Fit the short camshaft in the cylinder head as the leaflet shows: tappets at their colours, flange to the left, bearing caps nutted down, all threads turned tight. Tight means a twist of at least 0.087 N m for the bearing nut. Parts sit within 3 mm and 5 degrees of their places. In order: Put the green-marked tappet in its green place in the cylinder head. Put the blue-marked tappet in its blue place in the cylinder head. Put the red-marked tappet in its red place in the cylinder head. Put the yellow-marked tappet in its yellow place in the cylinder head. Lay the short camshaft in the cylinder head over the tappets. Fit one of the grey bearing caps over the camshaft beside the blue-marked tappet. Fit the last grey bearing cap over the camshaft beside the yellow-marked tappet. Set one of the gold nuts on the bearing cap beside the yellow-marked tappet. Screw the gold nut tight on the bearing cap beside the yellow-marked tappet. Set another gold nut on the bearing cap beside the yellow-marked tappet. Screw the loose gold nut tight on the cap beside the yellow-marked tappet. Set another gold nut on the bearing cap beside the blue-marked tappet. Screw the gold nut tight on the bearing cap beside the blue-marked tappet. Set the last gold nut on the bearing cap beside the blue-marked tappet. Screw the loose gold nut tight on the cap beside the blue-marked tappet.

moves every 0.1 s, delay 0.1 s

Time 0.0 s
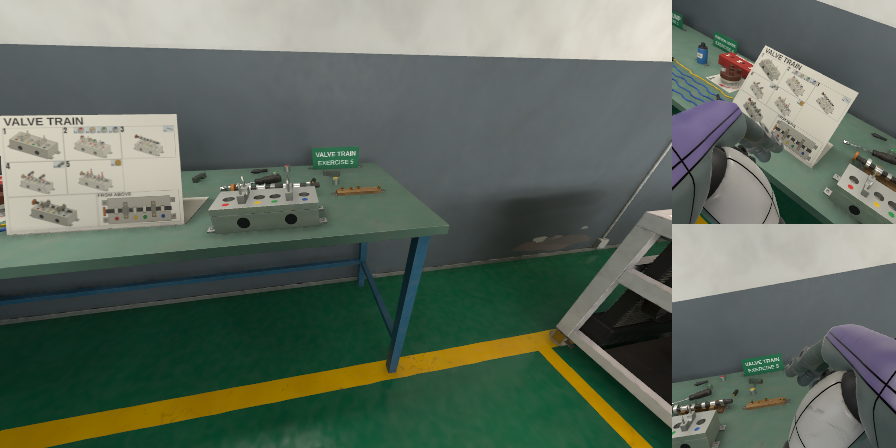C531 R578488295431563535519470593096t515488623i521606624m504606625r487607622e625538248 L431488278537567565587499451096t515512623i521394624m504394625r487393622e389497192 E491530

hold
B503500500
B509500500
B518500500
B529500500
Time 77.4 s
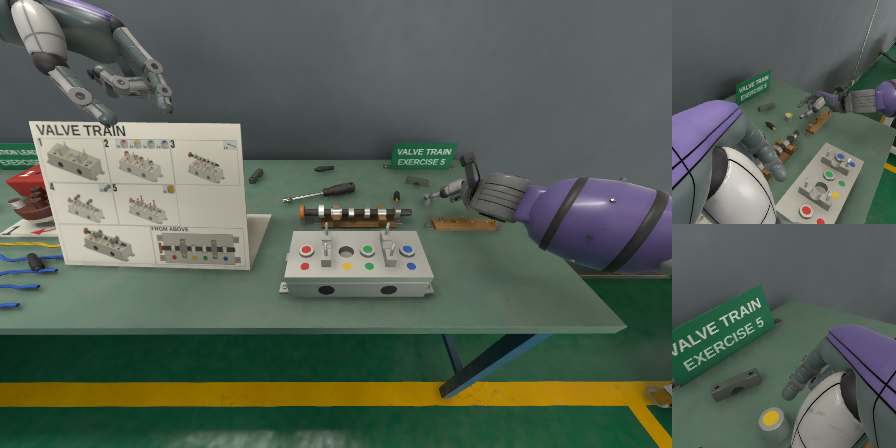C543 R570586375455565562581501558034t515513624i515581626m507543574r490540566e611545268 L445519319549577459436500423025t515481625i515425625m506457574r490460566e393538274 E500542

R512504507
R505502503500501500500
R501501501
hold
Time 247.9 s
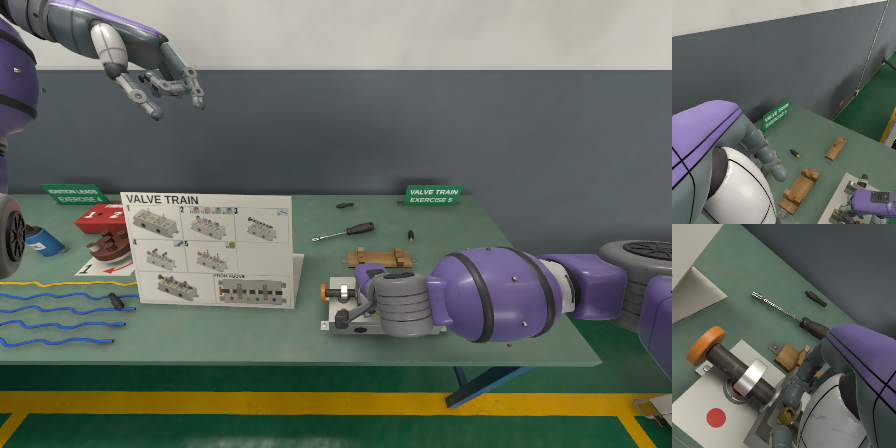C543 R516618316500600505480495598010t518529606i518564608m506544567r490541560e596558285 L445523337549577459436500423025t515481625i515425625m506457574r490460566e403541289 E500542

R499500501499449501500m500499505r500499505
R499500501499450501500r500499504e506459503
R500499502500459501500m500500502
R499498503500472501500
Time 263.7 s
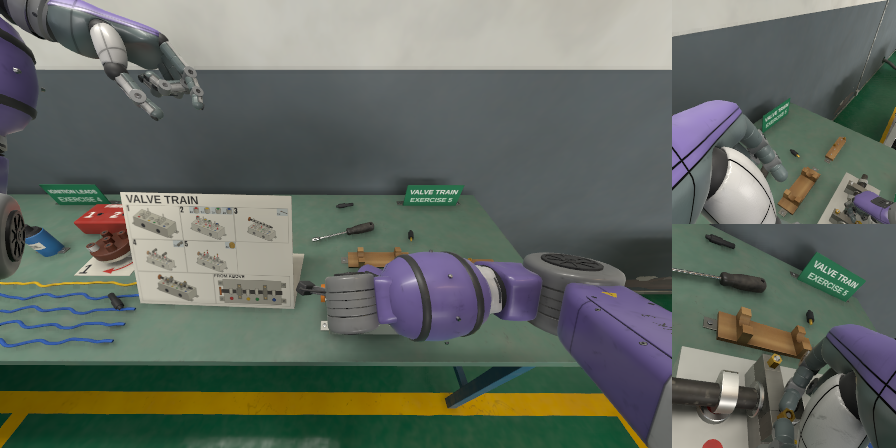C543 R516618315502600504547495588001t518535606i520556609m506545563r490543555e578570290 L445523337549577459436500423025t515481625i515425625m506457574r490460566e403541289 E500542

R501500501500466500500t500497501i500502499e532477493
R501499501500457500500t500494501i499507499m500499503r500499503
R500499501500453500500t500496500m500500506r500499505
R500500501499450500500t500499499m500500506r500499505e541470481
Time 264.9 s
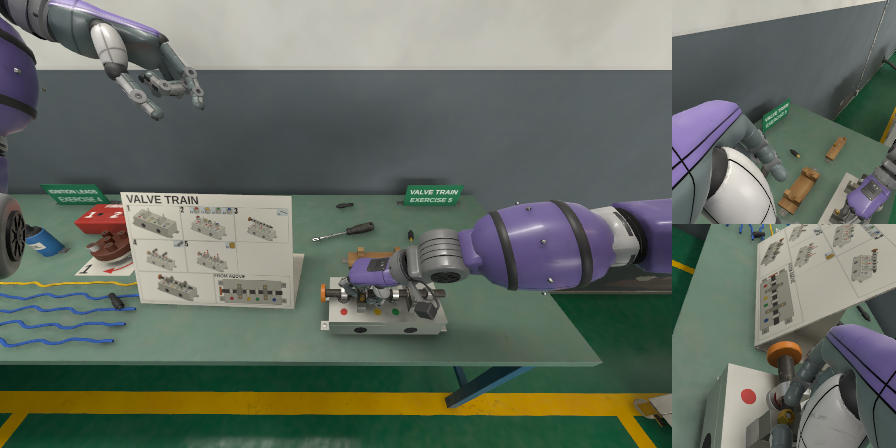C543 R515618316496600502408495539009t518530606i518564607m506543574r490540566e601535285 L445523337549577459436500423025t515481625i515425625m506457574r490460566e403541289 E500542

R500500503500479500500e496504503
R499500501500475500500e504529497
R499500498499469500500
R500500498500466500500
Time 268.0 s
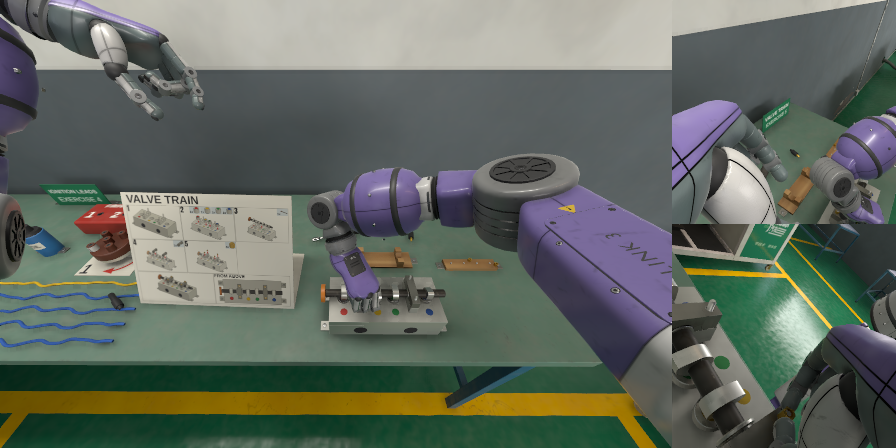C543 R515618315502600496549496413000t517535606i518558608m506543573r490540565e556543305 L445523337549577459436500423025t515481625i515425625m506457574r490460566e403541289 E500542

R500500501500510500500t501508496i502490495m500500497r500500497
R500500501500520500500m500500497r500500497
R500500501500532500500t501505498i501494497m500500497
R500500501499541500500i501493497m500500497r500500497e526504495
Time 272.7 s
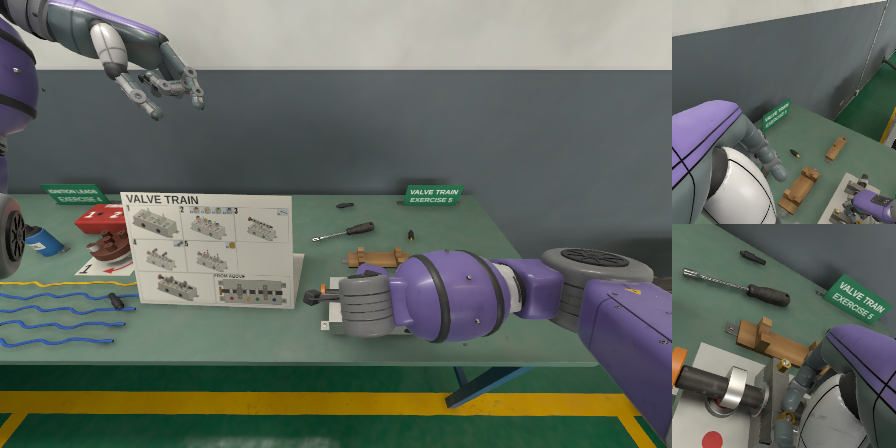C543 R516617315501600505525495597004t518533606i518558608m507545563r490543557e584566289 L445523337549577459436500423025t515481625i515425625m506457574r490460566e403541289 E500542

R500499501500450501500t499498500m500499505r500499505
R500500500499449501500m500500506r500498506e537469481
R500500500499450501500m500500506r500498506
R500500501499451501500m500500505r500499504e516465494
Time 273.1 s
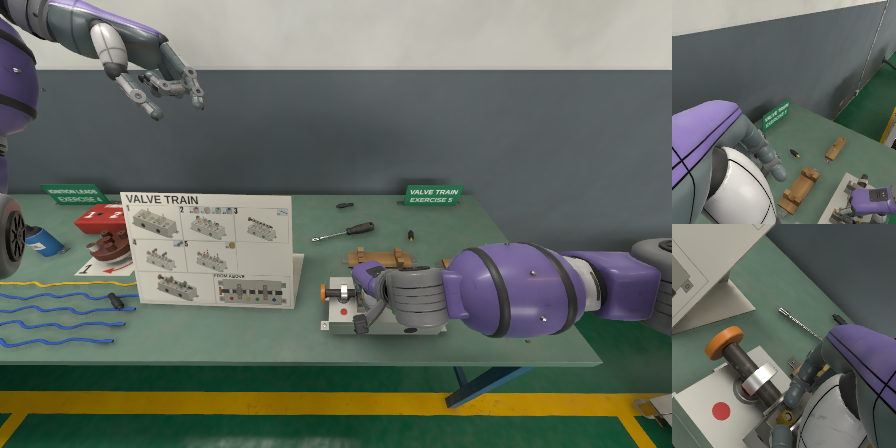C543 R516617316499600504459496591009t518530607i518564608m507544568r490541561e600554283 L445523337549577459436500423025t515481625i515425625m506457574r490460566e403541289 E500542

R499500501500453501500m500499504r500500503
R499499502500461501500m500500502r500500502
R499499501500472501500m500500502e487463515
R500499501499479501500e484465516
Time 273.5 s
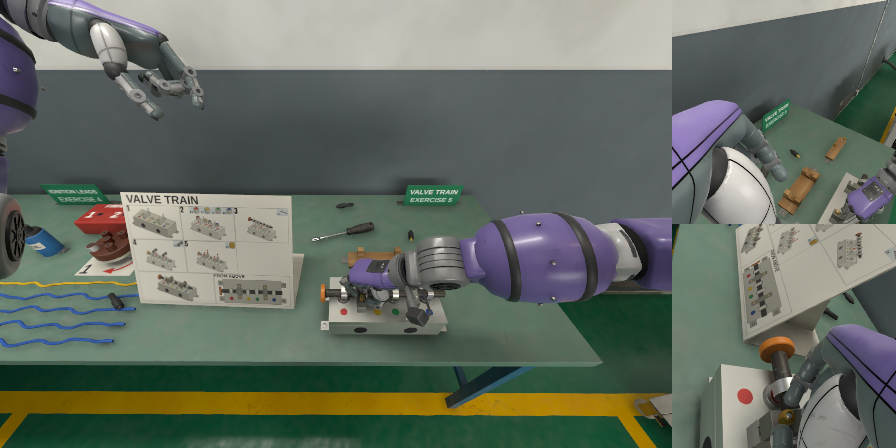C543 R515618315497600502412496548009t517530607i518565608m507544573r490540566e603540283 L445523337549577459436500423025t515481625i515425625m506457574r490460566e403541289 E500542

R501500502500480500500e486477512
R500501502500480499500e494500505
R499499501500475500500e502524498
R499500498499470500500
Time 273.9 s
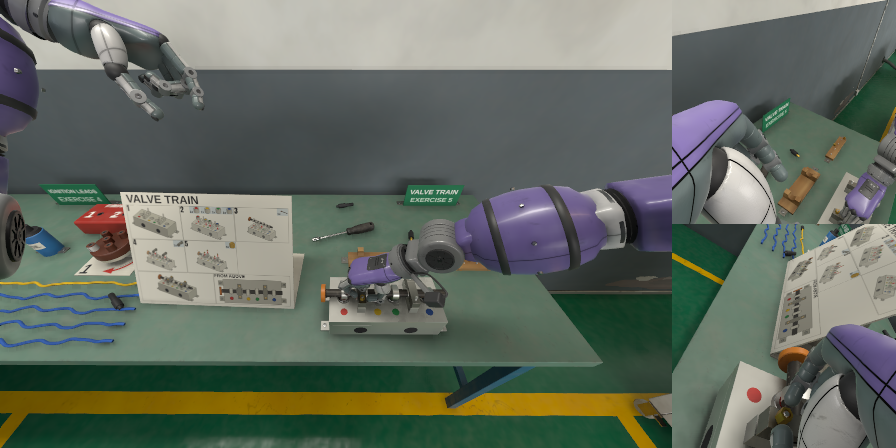C543 R515617316496600502402496521009t517530607i518565608m507544574r490540566e599531288 L445523337549577459436500423025t515481625i515425625m506457574r490460566e403541289 E500542

R499500498499467501500
R498499500500461501500
R498501499500454500500
R498500499500450500500
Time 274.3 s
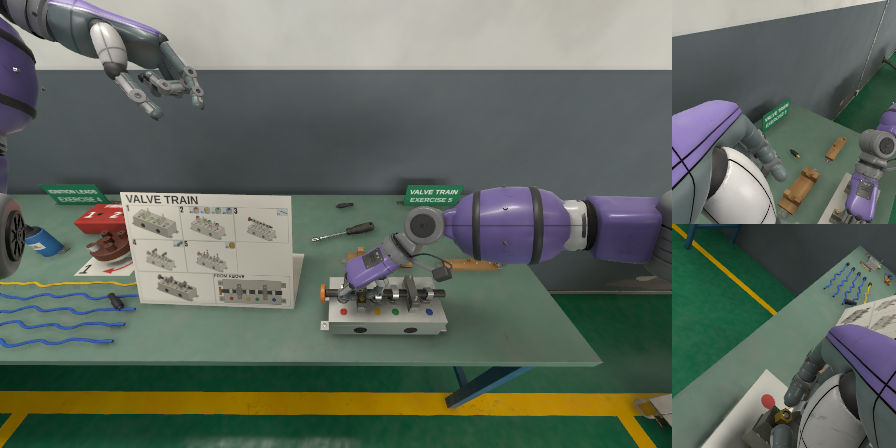C543 R515617316496600499403496475009t517530607i518565608m507544574r490540566e596542289 L445523337549577459436500423025t515481625i515425625m506457574r490460566e403541289 E500542

R499500499500449500500e459506523
R500500499500449500500
R500500499500450500500
R500501499501450499500e455498517
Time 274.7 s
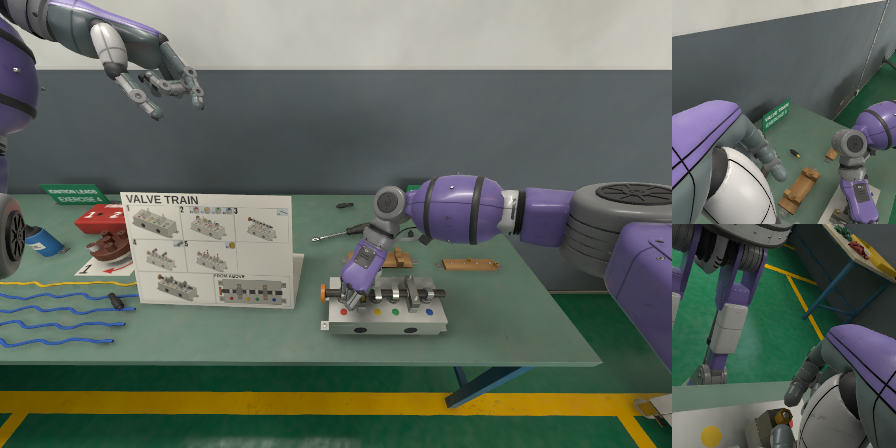C543 R514617315497600496443495418009t517530607i518565608m507544574r490540566e581547298 L445523337548577459436500423025t515481625i515425625m506457574r490460566e403541289 E500542

R500501499501449499500e454491515
R500500499501451499500
R500500499500454499500e465492508
R501501499500463499500
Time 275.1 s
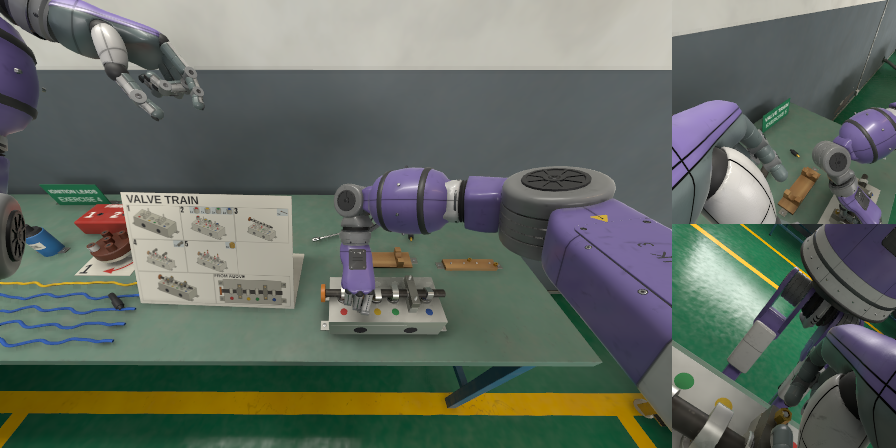C543 R514618315500600495509495401009t517530607i518565608m507544574r490540566e564545304 L445523337548577459436500423025t515481625i515425625m506457574r490460566e403541289 E500542

R501500500501471499500
R501500500501484500500
hold
hold
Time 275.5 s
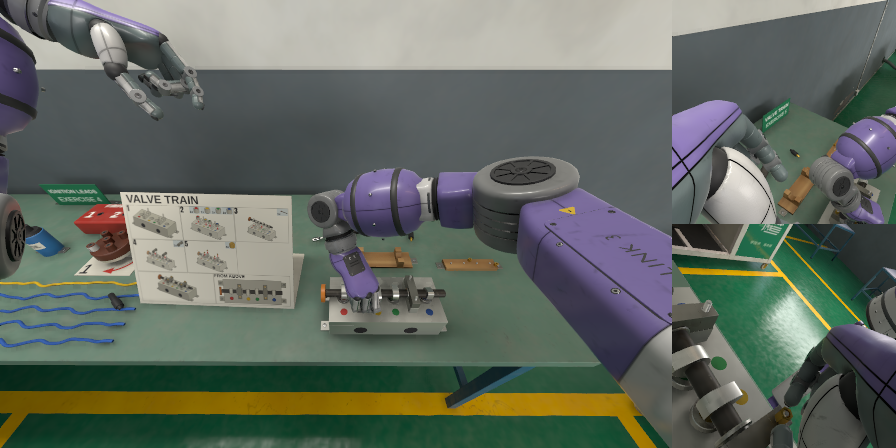C543 R515617314502600496549495413009t517530607i518565608m507544574r490540566e556543305 L445523337549577459436500423025t515481625i515425625m506457574r490460566e403541289 E500542

hold
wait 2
R500501500
hold
hold
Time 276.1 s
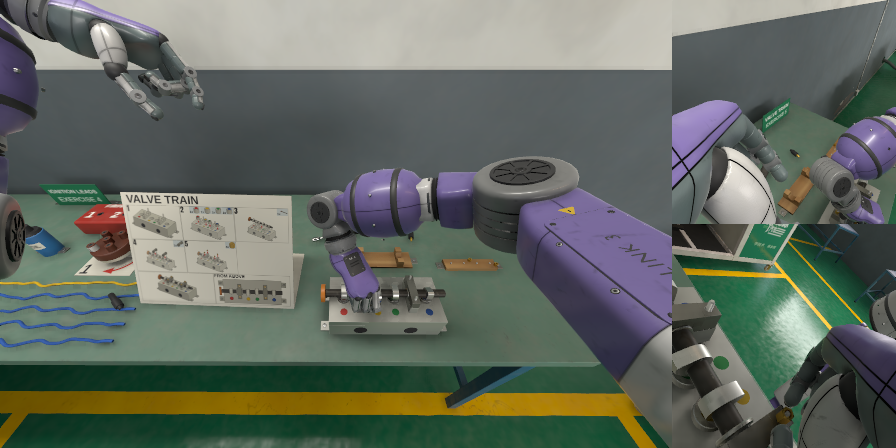C543 R515618315502600496549496413009t517530607i518565608m507544574r490540566e556543305 L445523337549577459436500423025t515481625i515425625m506457574r490460566e403541289 E500542

hold
Rt500505500i501494500
hold
Ri500494500
Ri500494500
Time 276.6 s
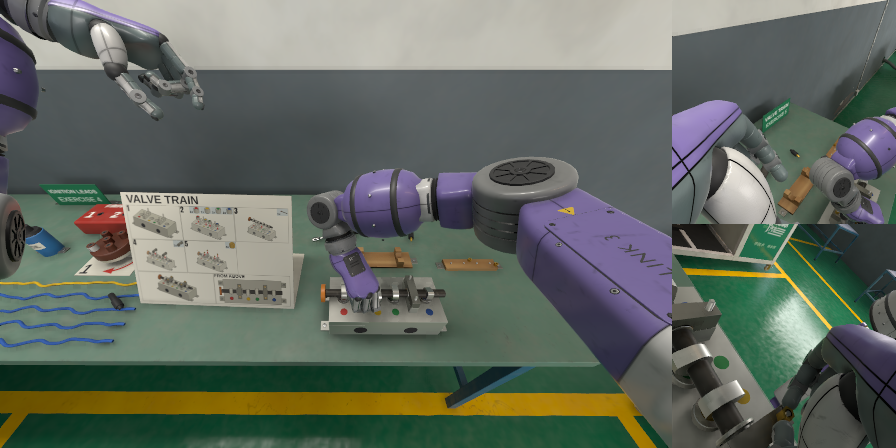C543 R515618315502600496549496413003t517534607i518559608m507544574r490540566e556543305 L445523337549577459436500423025t515481625i515425625m506457574r490460566e403541289 E500542

Ri501494500
Rt500501500i500500499
Rt501499499i501497498
Rt501503497i501494496m500500498r500500498
Rt501506496i502490495m500500497r500500497
R500500501t501507496i502490494m500500497
R500500501500504500500t501507497i502489495m500500497r500500497
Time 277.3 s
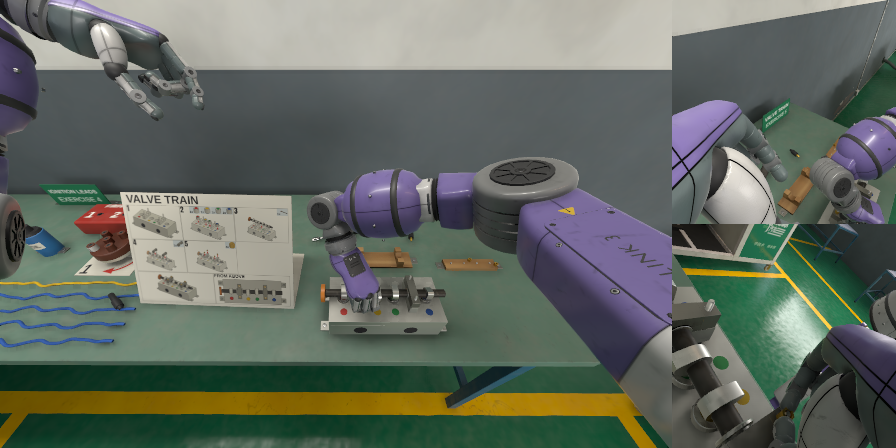C543 R515618314502600496549496413000t518536605i519556608m507544572r490540564e556544305 L445523337549577459436500423025t515481625i515425625m506457574r490460566e403541289 E500542

R500500502500512500500m500500497r500500497
R500500502500524500500t501507497m500500497e511501498
R500500502500535500500m500500497r500500497
R500500502500543500500i500490494m500500497
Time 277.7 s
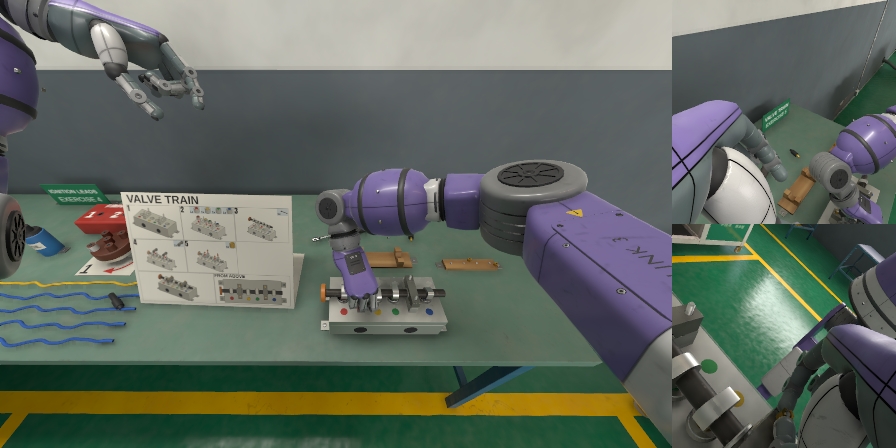C543 R515618315501600496528496404000t518536606i520555609m507544569r490540561e559544305 L445523337549577459436500423025t515481625i515425625m506457574r490460566e403541289 E500542

R500501502500548500500t501508496m500500497r500501497e537504492
R500500503500551500500
R501500503500551500500m500500497r500501498e544500485
R501500503500552501500
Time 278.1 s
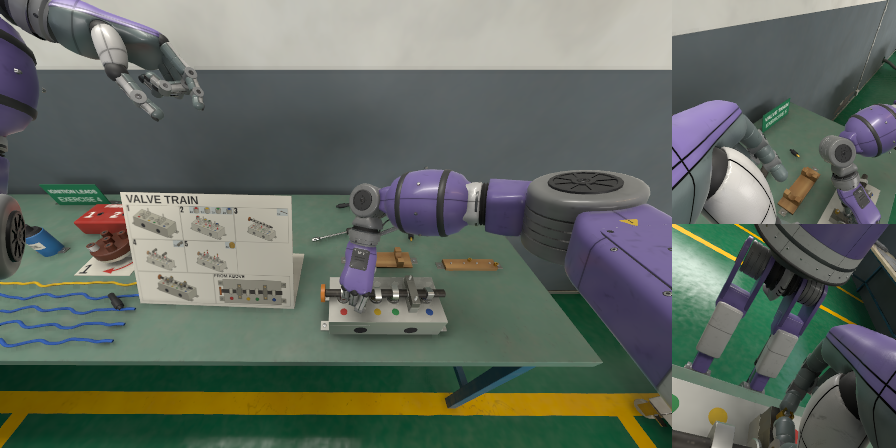C543 R514618315499600496463496407000t518536606i519555608m507544565r490541557e572545301 L445523337549577459436500423025t515481625i515425625m506457574r490460566e403541289 E500542

R501500502500553501500e546495478
R502500502500551501500m500501499r500501499
R502500502500551501500e538488478
R502500502500547501500
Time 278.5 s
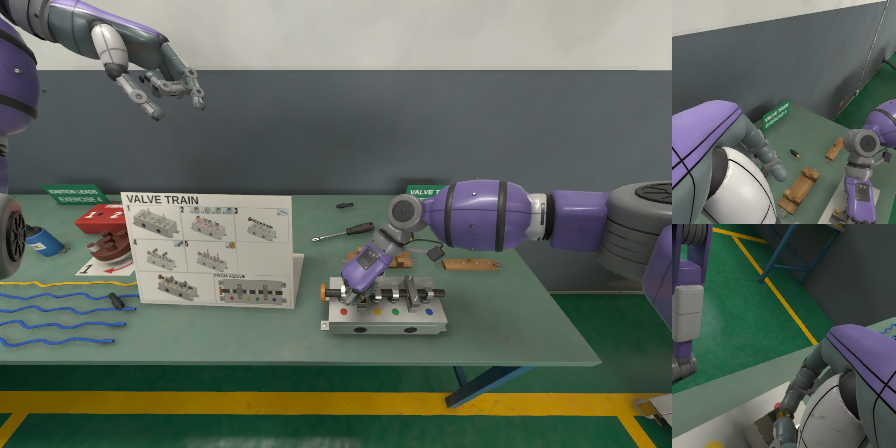C543 R514618316497600498415496447000t518536606i519555608m507544563r490542556e590544293 L445523337549577459436500423025t515481625i515425625m506457574r490460566e403541289 E500542

R502500501500540501500
R502500501500533500500
R502500501500530500500e502472499
R502500500500527501500e500477500
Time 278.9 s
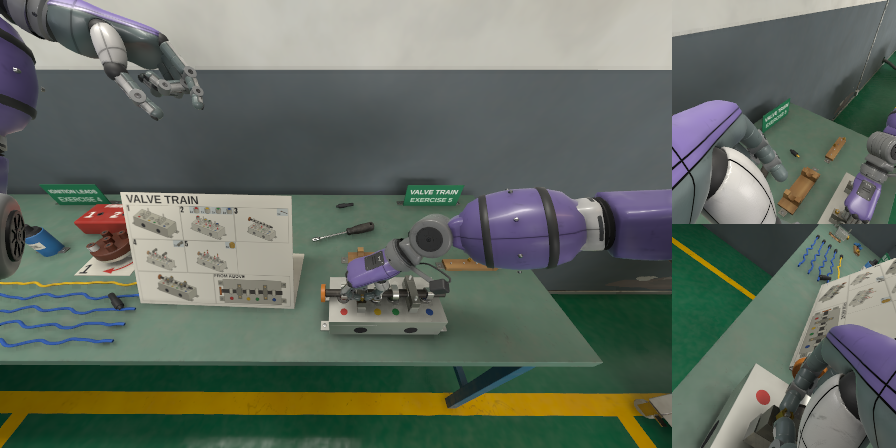C543 R515618316497600500400497507000t518536606i519555608m507545563r490542556e599537288 L445523337549577459436500423025t515481625i515425625m506457574r490460566e403541289 E500542

R501500500500524501500
R501500499500522501500
R501500499500522500500
R501500499500527500500
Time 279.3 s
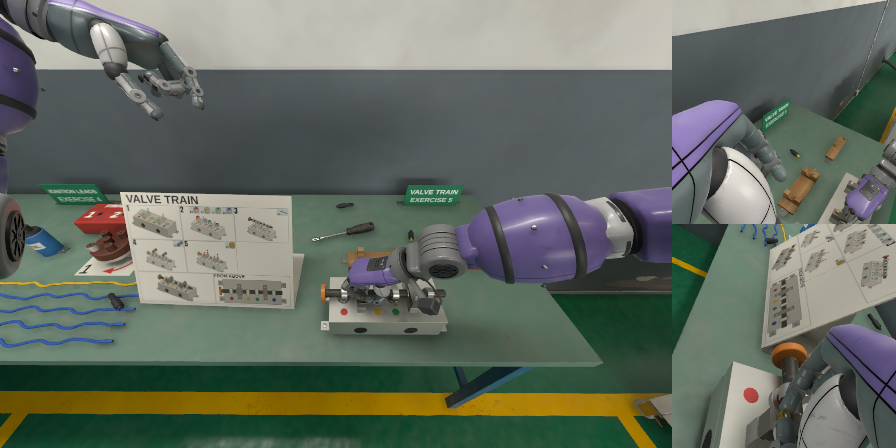C543 R515618316496600502408496539000t517536606i519555608m507545563r490542556e600533286 L445523337549577459436500423025t515481625i515425625m506457574r490460566e403541289 E500542

R501501499500537500500
R501500499500546500500e499540492
R501500499501552500500
R501500499501552500500e476533511
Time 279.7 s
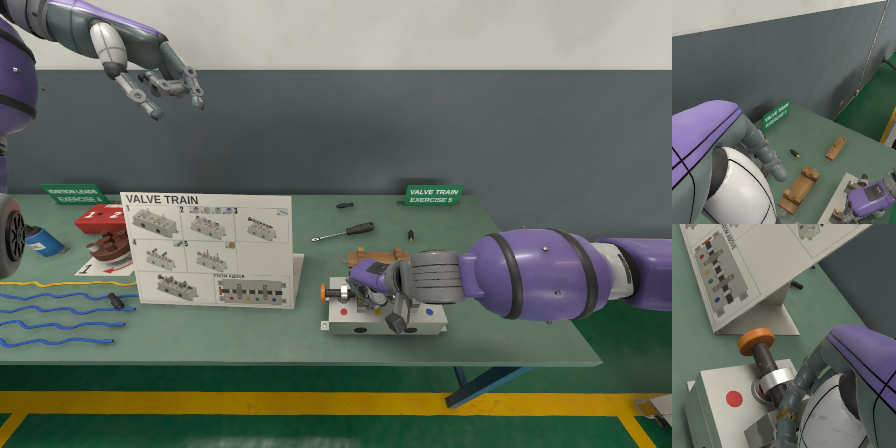C543 R516618316498600503441496581000t517536606i519555608m507545563r490542556e604548281 L445523337549577459436500423025t515481625i515425625m506457574r490460566e403541289 E500542

R501500499501551500500
R500500499500551500500e458529520
R500500498500549499500
R499500498500544499500
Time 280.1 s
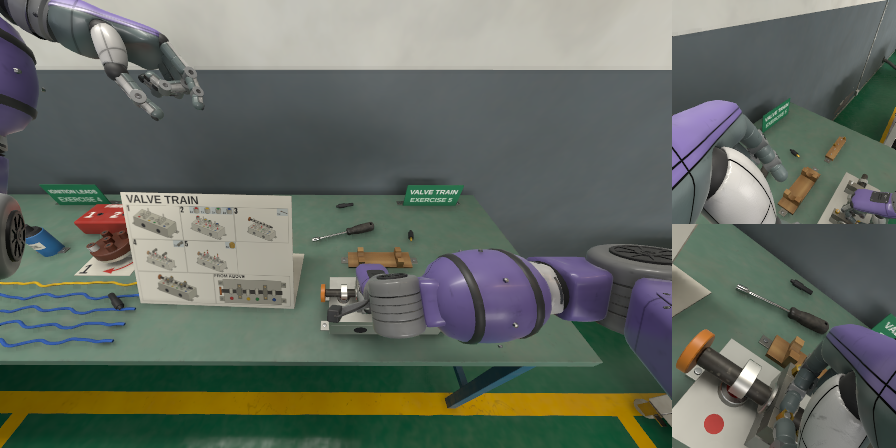C543 R516618316500600504509496600000t517535606i519555608m507545563r490542556e592561287 L445523337548577459436500423025t515481625i515425625m506457574r490460566e403541289 E500542

R499500499500534499500
R499500499500523499500e476512505
R499500499500512499500
hold
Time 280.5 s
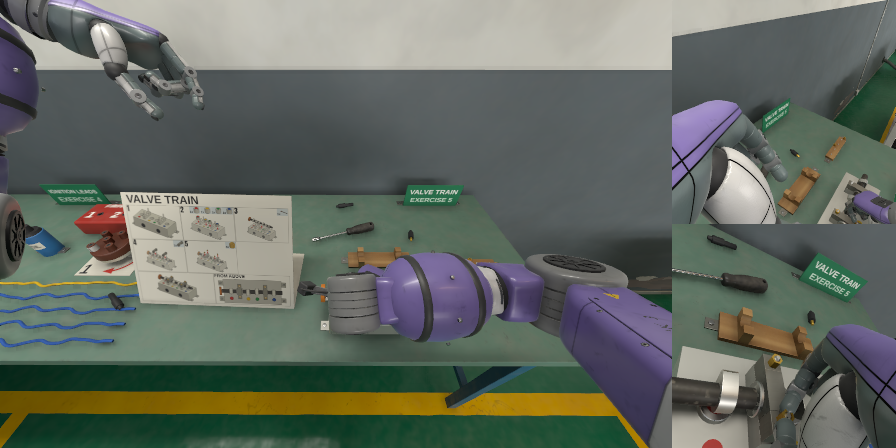C543 R516618315502600505550495587000t517535606i519555608m507545563r490542556e579570290 L445523337548577459436500423025t515481625i515425625m506457574r490460566e403541289 E500542

hold
hold
R500500500499498500500t502505498i501494497
R500499500499495500500t500501500i500499500
R500499500500488500500t500499500i500501500
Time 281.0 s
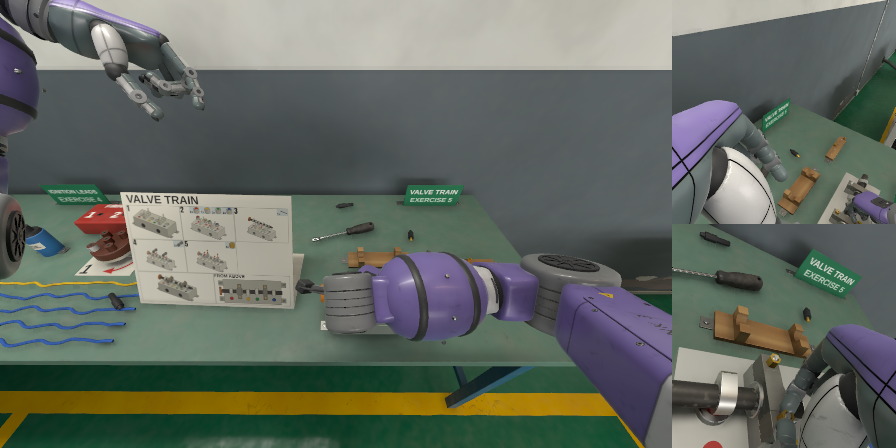C543 R516618315502600504551495586000t517535606i519555608m507545563r490542556e577570290 L445523337549577459436500423025t515481625i515425625m506457574r490460566e403541289 E500542

R500500500500479500500t500498500i500502500
R500500501500469500500t500498499i500502499e529480495
R500500501500460500500t500497499i500502499
R500500501500454500500t500494501i499508499m500499503r500499503
